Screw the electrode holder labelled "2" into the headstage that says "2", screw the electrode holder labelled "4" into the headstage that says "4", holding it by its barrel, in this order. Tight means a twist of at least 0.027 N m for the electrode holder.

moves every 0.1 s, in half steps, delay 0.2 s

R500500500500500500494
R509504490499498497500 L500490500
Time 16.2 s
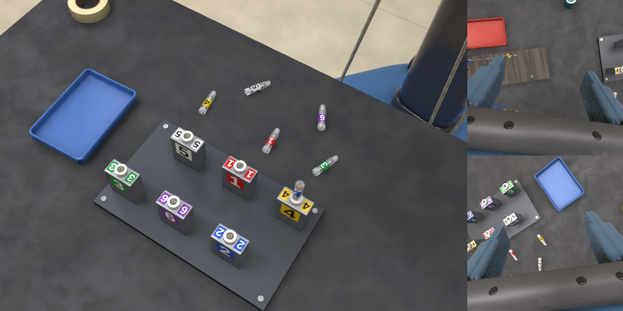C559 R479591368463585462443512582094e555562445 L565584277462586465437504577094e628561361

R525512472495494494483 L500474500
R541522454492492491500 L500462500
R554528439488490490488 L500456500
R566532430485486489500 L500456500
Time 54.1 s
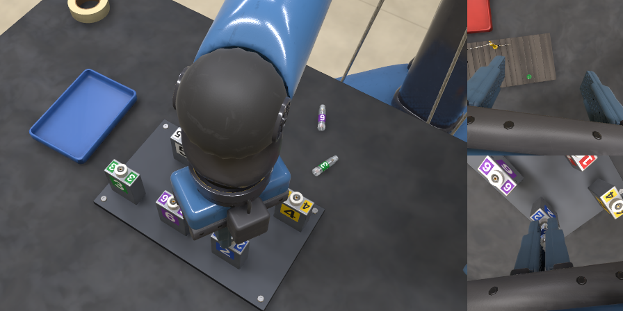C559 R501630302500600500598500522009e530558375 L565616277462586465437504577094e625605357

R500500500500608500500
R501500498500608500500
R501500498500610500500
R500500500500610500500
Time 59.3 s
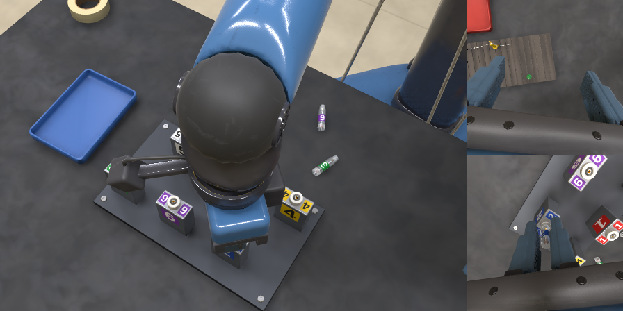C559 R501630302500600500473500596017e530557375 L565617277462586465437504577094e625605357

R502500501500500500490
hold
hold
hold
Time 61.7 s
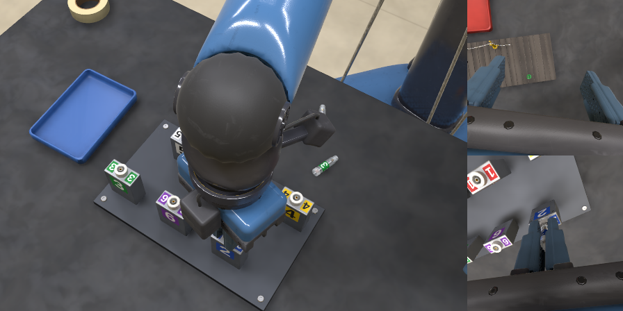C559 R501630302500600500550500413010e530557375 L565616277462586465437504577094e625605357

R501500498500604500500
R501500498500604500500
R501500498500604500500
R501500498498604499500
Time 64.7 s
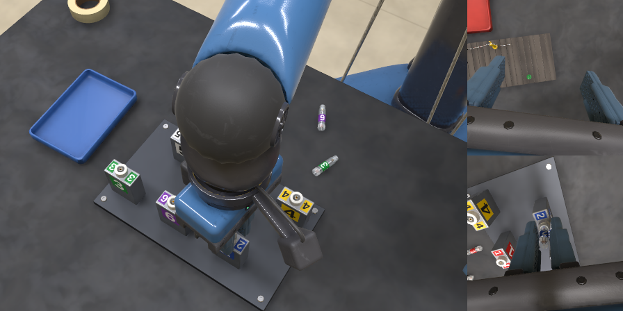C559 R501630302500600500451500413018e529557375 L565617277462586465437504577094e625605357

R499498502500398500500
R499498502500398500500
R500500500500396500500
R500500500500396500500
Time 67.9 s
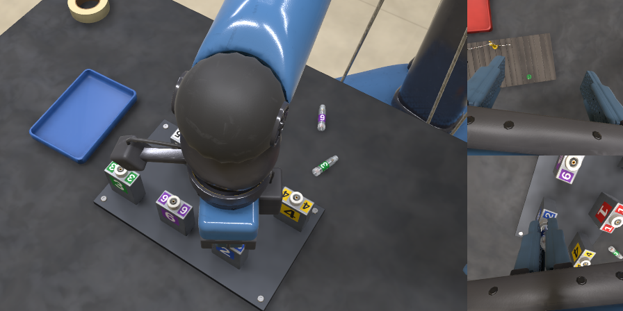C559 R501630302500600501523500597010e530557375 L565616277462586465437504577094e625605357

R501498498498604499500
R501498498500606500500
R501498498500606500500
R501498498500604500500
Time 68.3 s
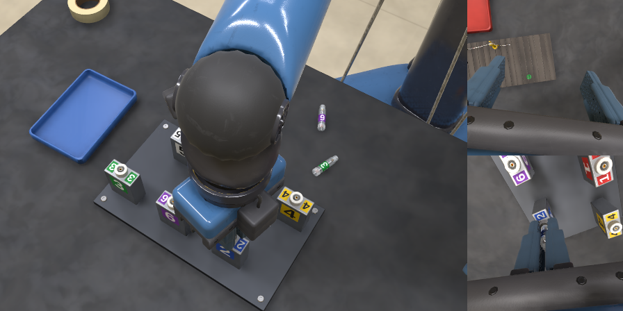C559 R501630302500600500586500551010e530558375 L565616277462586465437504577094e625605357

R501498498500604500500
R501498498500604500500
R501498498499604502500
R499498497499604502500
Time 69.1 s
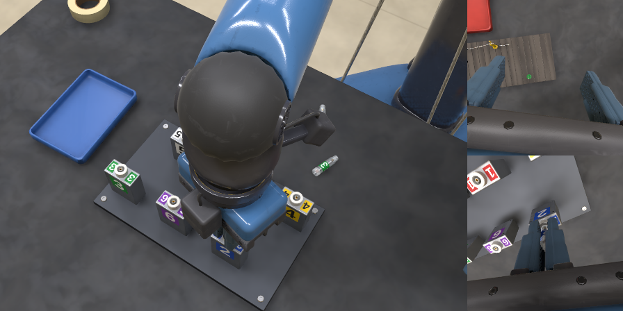C559 R501631302500600500550500413010e530558375 L565616277462586465437504577094e625605357

R499500497499604502500
R499500497499604502500
R498500499498604499500
R498500499498604499500
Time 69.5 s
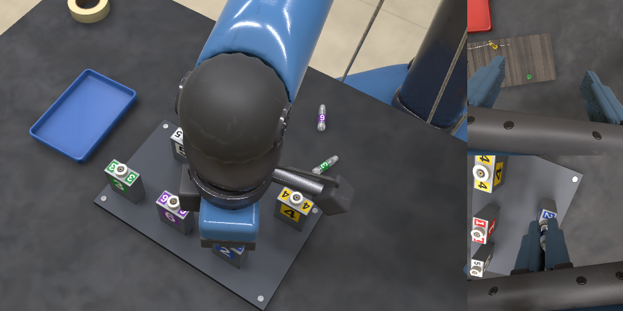C559 R501631302500600501473500404010e530557375 L565616277462586465437504577094e625605357

R498500499500604500500
R498500499500604500500
R500500500500604500500
R500500500500604500500
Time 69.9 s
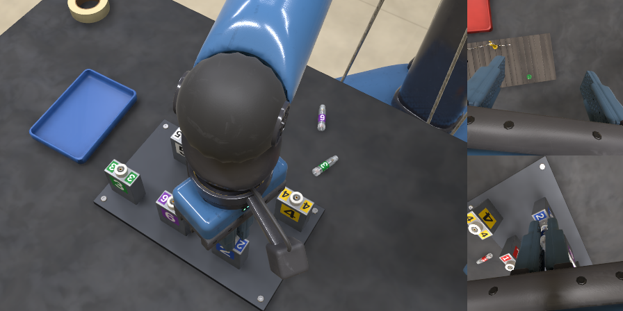C559 R501631302500600500412500452010e530557375 L565616277462586465437504577094e625605357

R500500500500596500500
R500500500500560500500
hold
hold
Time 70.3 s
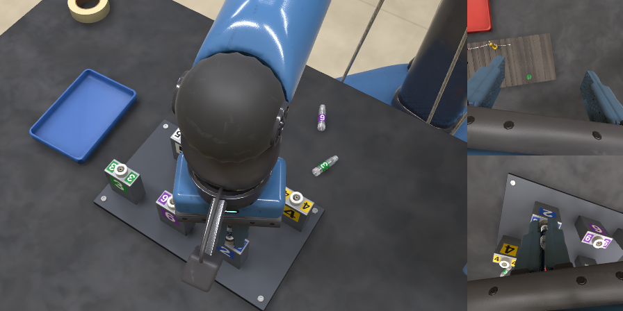C559 R501631302500600500401500515010e530557375 L565616277462586465437504577094e625605357

R500498500500500500500
hold
R500498500500500500508
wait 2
R500500500
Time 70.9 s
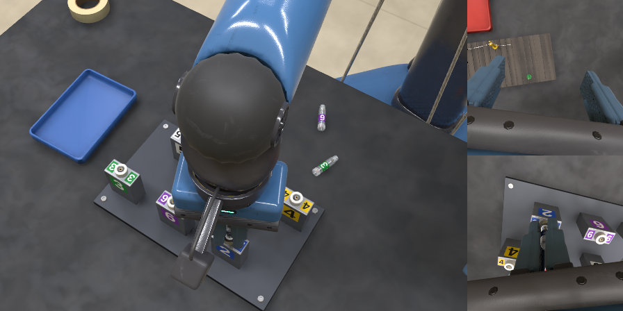C559 R501631302500600500401500516010e530557375 L565617277462586465437504577094e625605357

R500500500500492500500
R500500500500454500500
R502500501500412500500
R501500503500394500500
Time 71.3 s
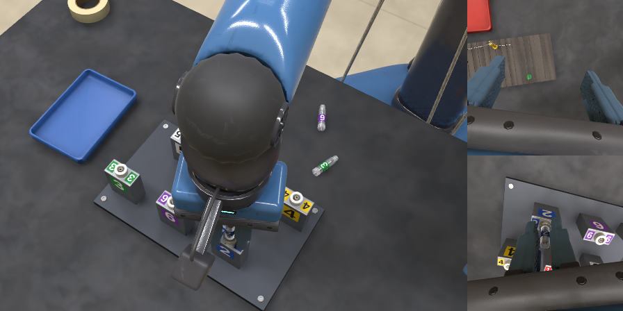C559 R501631302500600500400500509018e529557375 L565617277462586465437504577094e625605357

R499498502500392500500
R500498500500392500500
R500498500500390500500
R500500500500390500500
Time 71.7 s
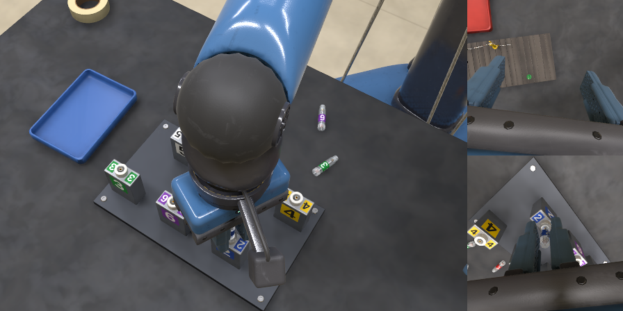C559 R501630302500600500424500435018e530557375 L565616277462586465437504577094e625605357

R500500500500390500500
R500498500500392500500
R501500503500392500500
R501500503500392500500
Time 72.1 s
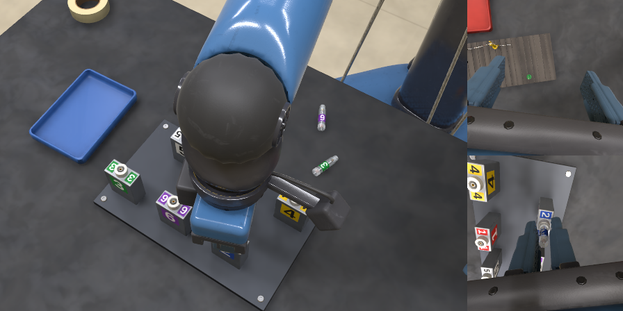C559 R501630302500600500497500400018e530557375 L565617277462586465437504577094e625605357

R500498500500392500500
R500498500500390500500
R500498500500390500500
R500500500500392500500
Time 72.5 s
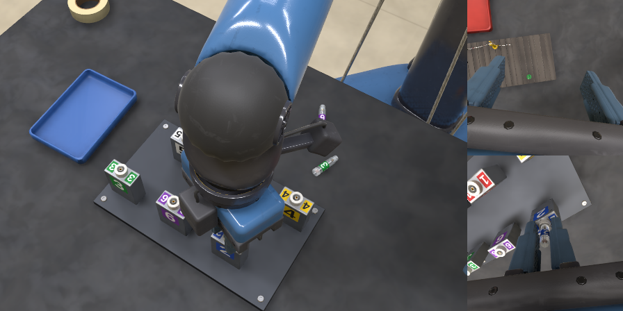C559 R501630302500600500572500431018e530558375 L565616277462586465437504577094e625605357

R500498500500392500500
R500498500500390500500
R500500500500390500500
R500500500500392500500
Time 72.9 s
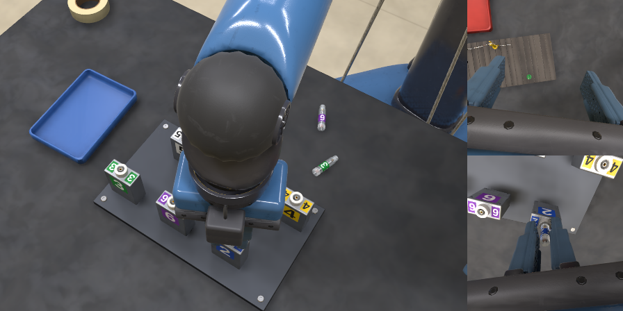C559 R501630302500600500600500507018e530558375 L565617277462586465437504577094e625605357

R500498500500392500500
R500498500500390500500
R499500502500390500500
R500500500500392500500
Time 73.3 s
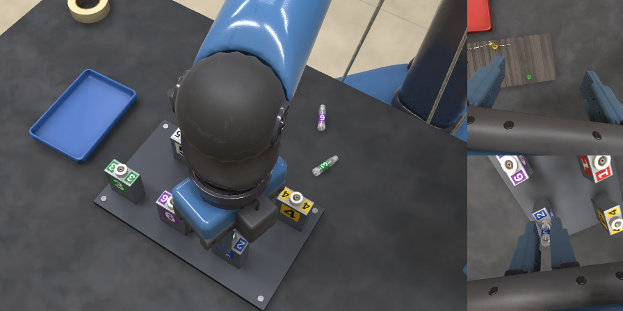C559 R501630302500600500562500579018e530557375 L565617277462586465437504577094e625605357

R500500500499392502500
R502498501499390502500
R501500503500390500500
R500498500500392500500
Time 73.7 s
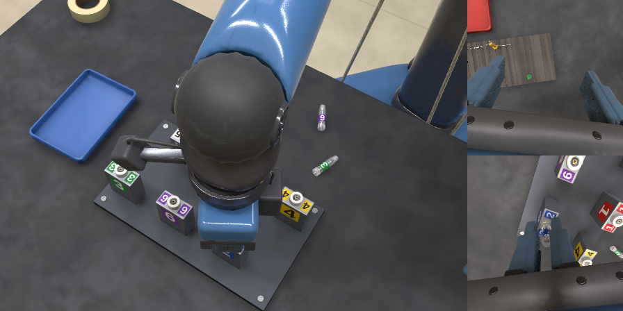C559 R501630302500600500483500599018e530558375 L565617277462586465437504577094e625605357

R500498500500400500500
R500498500500438500500
R500500500500478500500
hold
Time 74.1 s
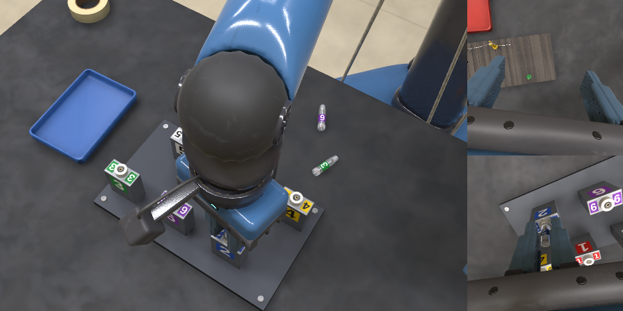C559 R501630302500600500420500560018e530558375 L565617277462586465437504577094e625605357

R500500500500500500497
hold
hold
R500498500500500500497
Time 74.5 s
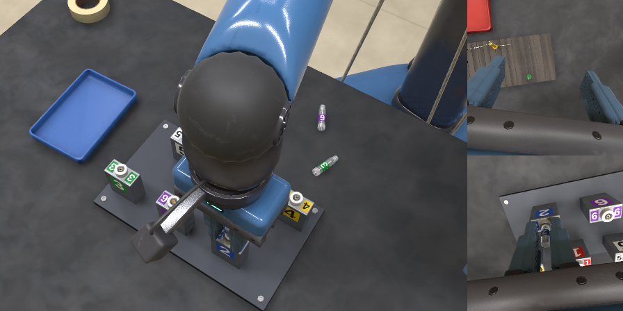C559 R501630302500600500417500556018e530557375 L565617277462586465437504577094e625605357

R500498500500500500497
R500500500500500500497
R501500503500500500497
hold
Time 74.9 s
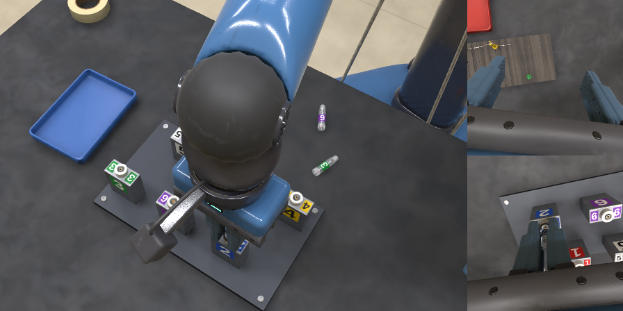C559 R501630302500600500417500556011e530557375 L565617277462586465437504577094e625605357

hold
R502500501
hold
hold
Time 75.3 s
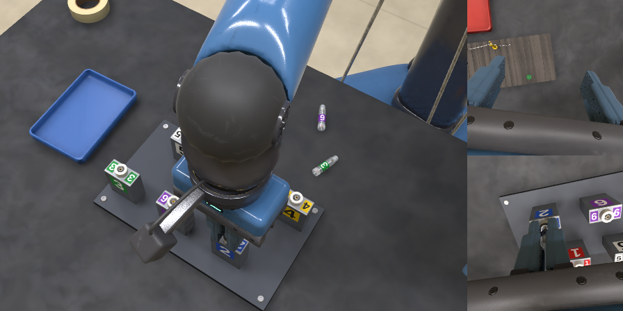C559 R501630302500600500417500556010e530558375 L565617277462586465437504577094e625605357

hold
R502500501500542500500
R502500501500582500500
R502500501500596500500
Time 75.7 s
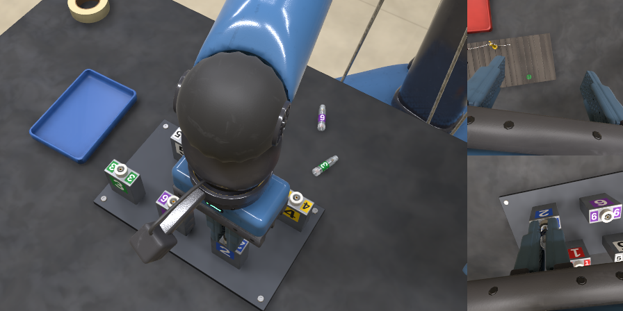C559 R500630302500600500420500560010e530558375 L565617277462586465437504577094e625605357

R502500501500598500500
R502500501500598500500
R502500501500596500500
R503500499500596500500
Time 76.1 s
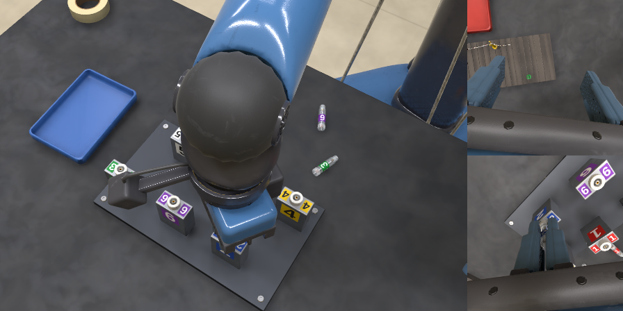C559 R500630302500600500480500598010e530557375 L565616277462586465437504577094e625605357

R503500499500598500500
R503500499498598499500
R503500499498596499500
R503500497500596500500
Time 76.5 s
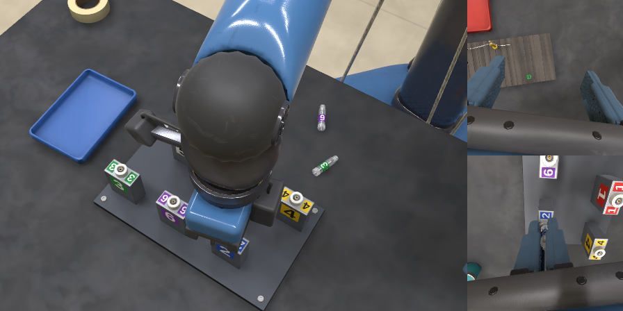C559 R500630302500600500551500586010e530558375 L565616277462586465437504577094e625605357

R501500496500598500500
R501500496498598499500
R501500496498594499500
R501500496500584500500
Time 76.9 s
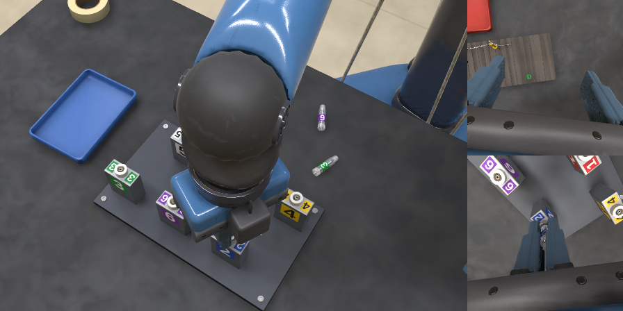C559 R501630302500600501596500529010e530558375 L565616277462586465437504577094e625605357

R499500496500576500500
R499500496498570499500
R499500496497570501500
R499500497499570502500
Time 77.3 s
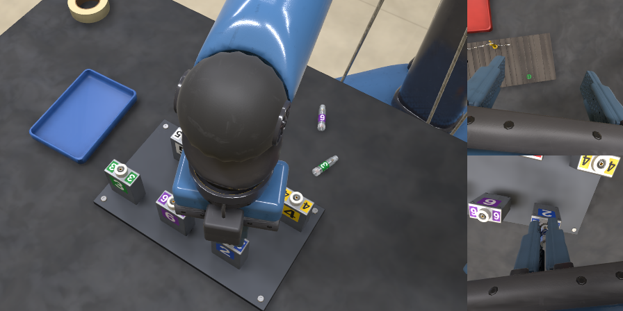C559 R501630302500600501595500468010e530557375 L565616277462586465437504577094e625605357

R501500498500564500500
R500500500500538500500
R502500501
R502500501500502500500
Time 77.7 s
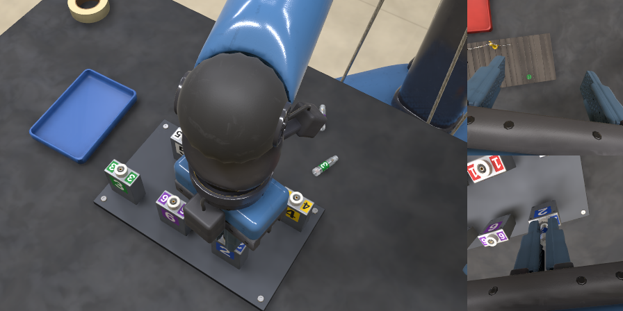C559 R500630302500600500569501428010e530557375 L565616277462586465437504577094e625605357

hold
R502500501500500500508
hold
hold
hold
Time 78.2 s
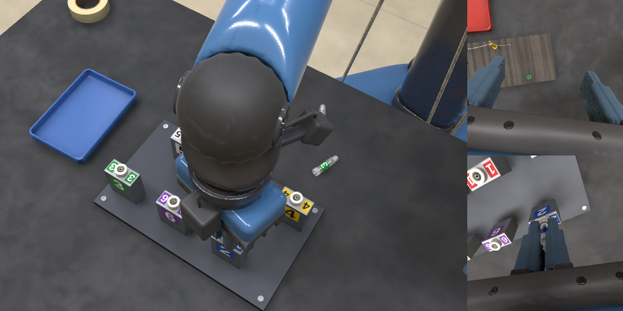C559 R500630302500600500567500426010e530557375 L565617277462586465437504577094e625605357

hold
hold
hold
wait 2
R497498501
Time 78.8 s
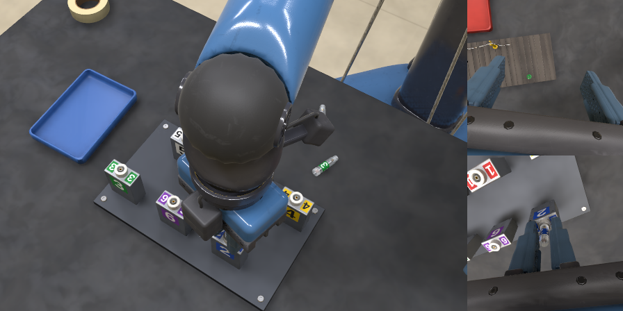C559 R501631302500600500568501426018e530557375 L565617277462586465437504577094e625605357

hold
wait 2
R500494500 L500494500
R502482501e499486502 L500482500e500484500
R502466501e499468502 L500466500e500466500
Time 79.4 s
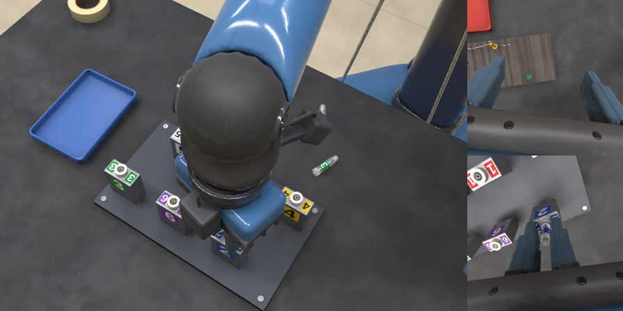C559 R500630302500600500568501426018e530557375 L565616277462586465437504577094e625605357

R502452501e499460502 L501454503e500458500
R501450503e499464502 L501450503e499458497
R499452502e499464502 L500452500e499458497
R498462499e498458499 L500464500e501460503
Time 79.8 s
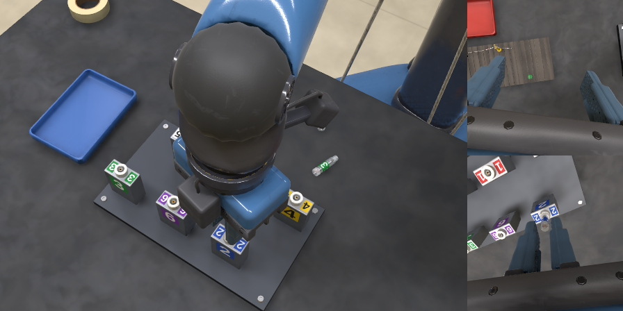C559 R501621302500600500568501426018e530550375 L565607277462586465437504577094e625596356

R500480500e499458497 L500480500e505468506
hold
hold
hold
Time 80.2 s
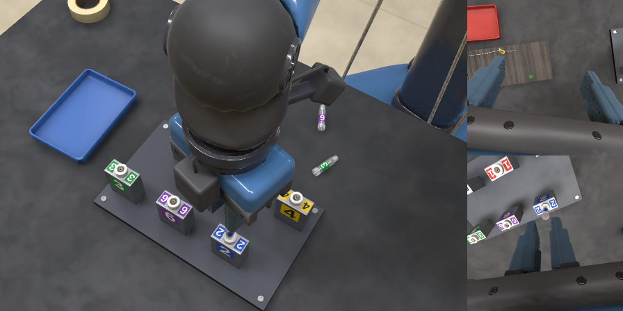C559 R500615302500600500568501426018e530542375 L565602277462586465437504577094e625590357

hold
R500498500
R498502512501498498503
R496512532504494495500
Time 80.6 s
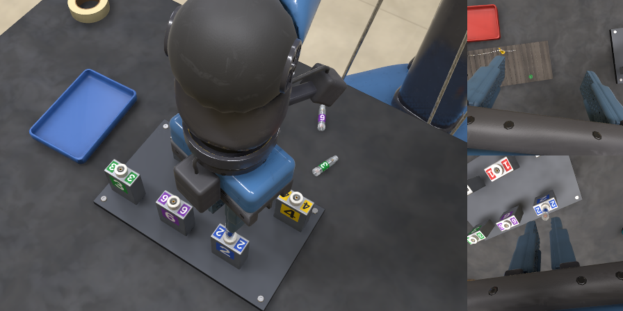C559 R500616302500600500568501426018e530543375 L565602277462586465437504577094e625590357

R493524556506488494505
R492530575509484490500
R489536589512482489503
R487538596514482490500
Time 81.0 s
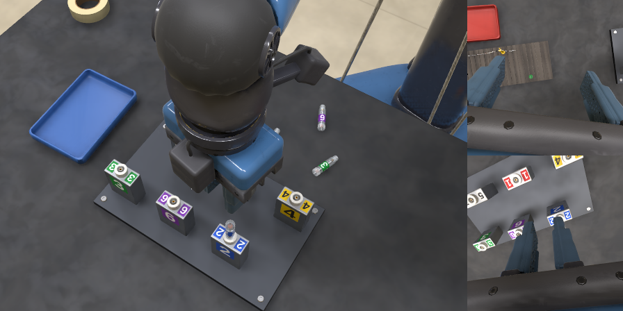C559 R499620313505600505573500432023e529555383 L565602277462586465437504577094e625590357

R489540597514482490500
R489538597513484493500
R488536599512486495500
R488534599509488497500
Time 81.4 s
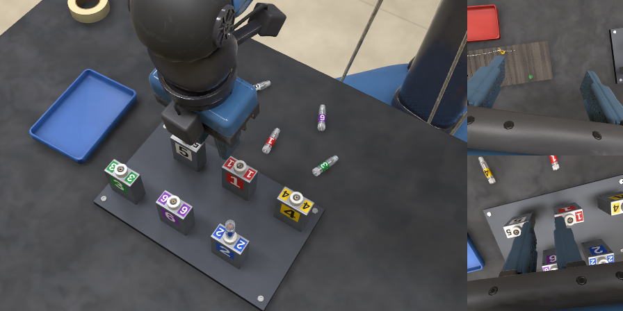C559 R497629334510598515582500443026e529568395 L565602277462586465437504577094e625590357

R488532593509488497500
R492532581512488495500
R494528561514490494500
R496524534518494491500
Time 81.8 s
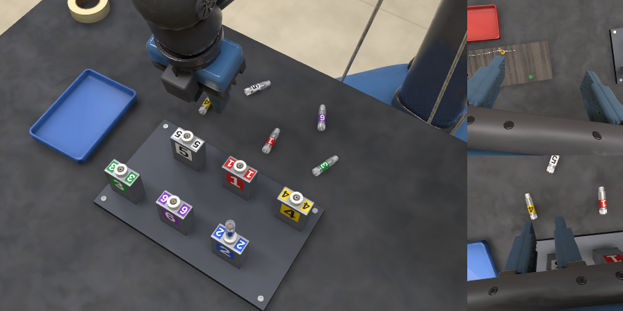C559 R494636355512597523587501451026e531577408 L565602277462586465437504577094e625590357

R498522514518496489500
R499520504518498489500
R500516500518498491500
R500512500515498492500
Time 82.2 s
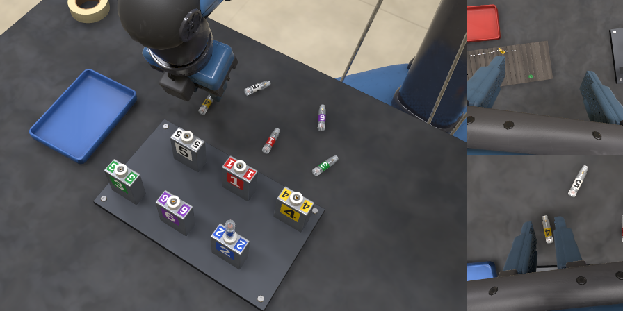C559 R494642360518591536589501454026e527572403 L565602277462586465437504577094e625590357

R502506501508498494500
hold
R500500500500500500500
hold
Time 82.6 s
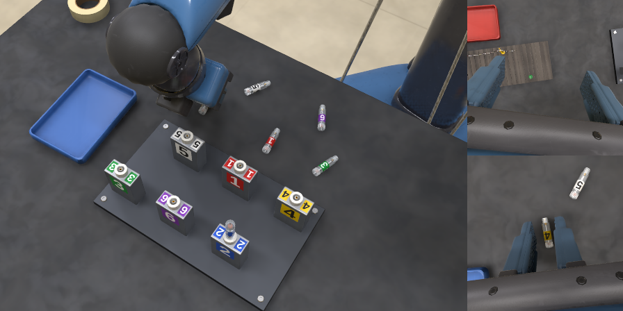C559 R494643360522588543589500455026e524566397 L565602277462586465437504577094e625590357

hold
R500508500
R501516503500498500500
R501516503
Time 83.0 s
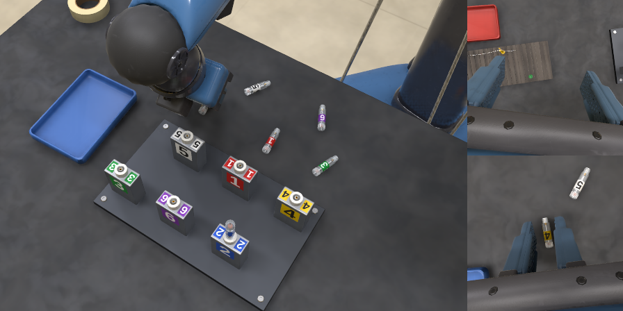C559 R494644360522588543589500455026e523565396 L565602277462586465437504577094e625590357

R500512500
R501506498
hold
hold
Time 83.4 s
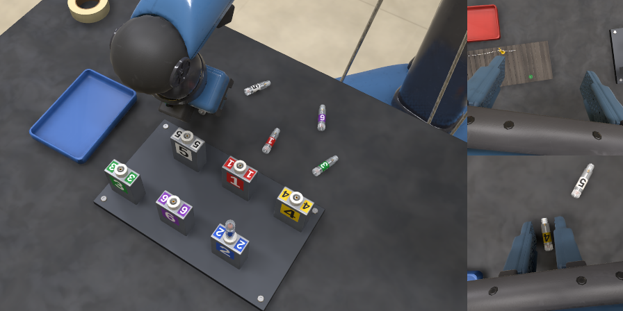C559 R494647360521587544590500456026e522563395 L565602277462586465437504577094e625590357

hold
hold
R502502501
hold
hold
R502502501500500500482
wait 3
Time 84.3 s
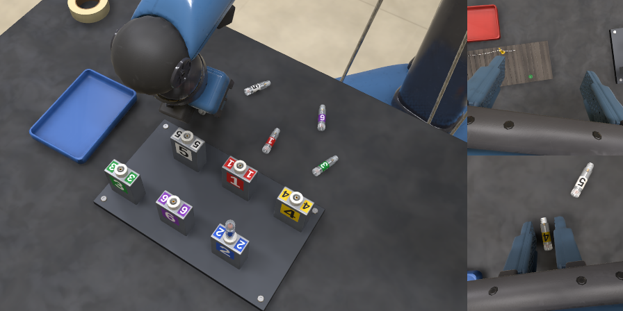C559 R494647360521588543590500456022e522564395 L565602277462586465437504577094e625590357

hold
R499502502
R499502502500500500497
hold
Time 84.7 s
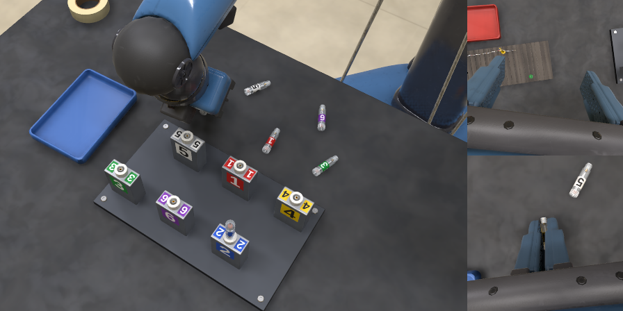C559 R494647359521588543590500456009e523564395 L565602277462586465437504577094e625590357

hold
R498490499493500502500
R497476497486498506500
R499466496482498509500
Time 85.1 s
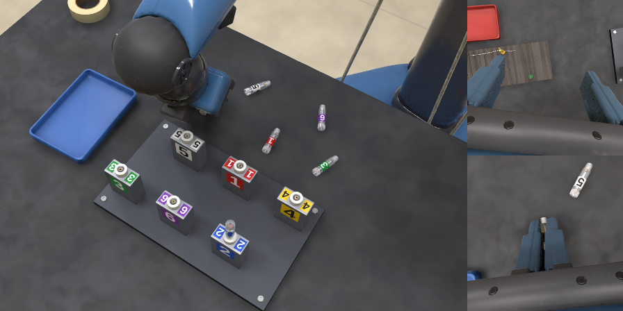C559 R494646359521589542590500456009e524566397 L565602277462586465437504577094e625590357

R502462492481498509500 L501498503
R510462482476496511500
R513462473471496512500
R516462467469496513500
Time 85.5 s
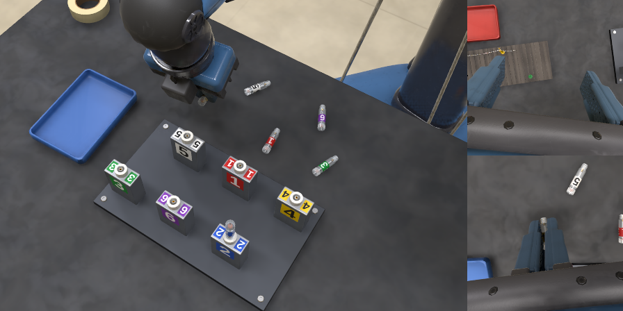C559 R495638357513595527591500458009e531577407 L565602277462586465437504577094e625590357

R519460464466496515500
R520460462466496515500
R520462462467496513500
R522464463467496513500
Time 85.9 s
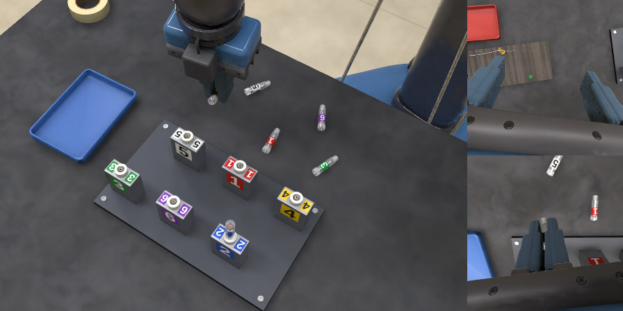C559 R499630349501600503592500461009e539583415 L565602277462586465437504577094e625590357

R521466460466496515500
R523472459465496512500
R524478457465496512500
R526486456465498512500
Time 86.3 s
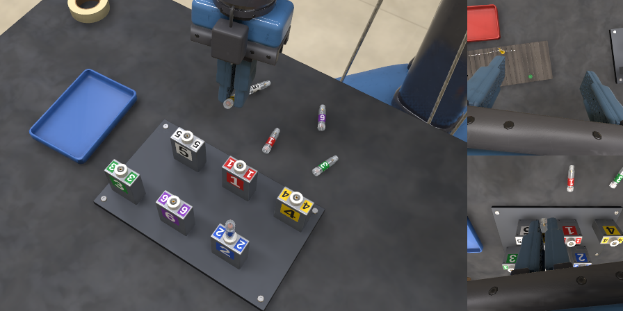C559 R503623341492597477593499464009e545587422 L565602277462586465437504577094e625590357

R528492456465498512504
R529496454465496512500
R529498454465496512500
R531500455465496512500
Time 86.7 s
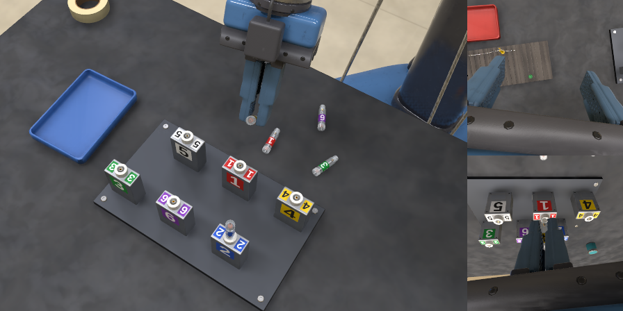C559 R509620330483586452594499466009e550590429 L565602277462586465437504577094e625590357

R531498455465496512500
R529500454465496512500
R528502456465496510500
R524506463468496509500
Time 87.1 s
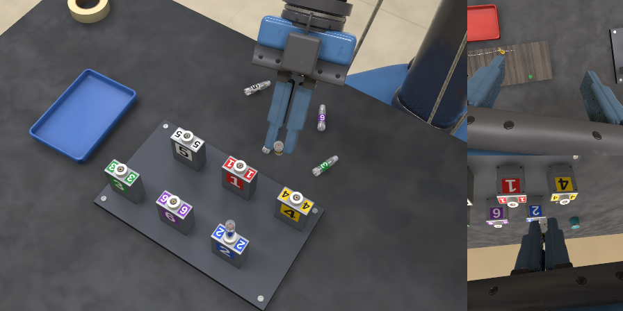C559 R516620320478569431595500469009e555591435 L565602277462586465437504577094e625590357

R518514474472496508500
R510524486479498508500
R504530495486498506500
R500520500491498501500
